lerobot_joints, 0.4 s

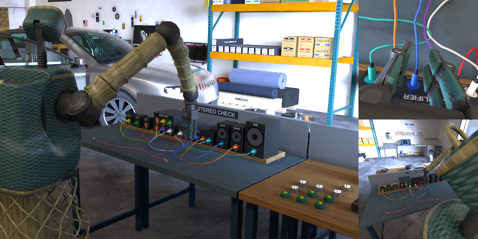R joints 136 24 7 99 -34 -42 33, 764 -361 86, 0 0 -100, 30 95 0, 30. Torso joints 668. Camera -1291 -1556 711, 83 51 -22, 53 -85 1
{"j1.pos": 136.1, "j2.pos": 23.9, "j3.pos": 6.9, "j4.pos": 98.6, "j5.pos": -34.1, "j6.pos": -42.1, "j7.pos": 32.5, "grip.pos": 26, "t1.pos": 668.4}

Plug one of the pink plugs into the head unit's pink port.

{"j1.pos": 140.7, "j2.pos": 20.8, "j3.pos": 1.9, "j4.pos": 105.9, "j5.pos": -29.6, "j6.pos": -37.6, "j7.pos": 47.7, "grip.pos": 26, "t1.pos": 667.8}
